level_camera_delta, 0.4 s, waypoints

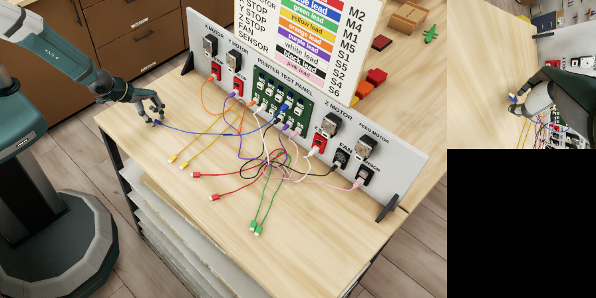R -227 983 906, 43 83 -37, 57 7 82, 17, tips 18 23 125, 15 65 126, 7 44 73. Base. Camera 1009, -1 78 62, 100 1 0

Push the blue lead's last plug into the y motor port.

R500490500494495505494t498506500i500500500m500499501 B500500500
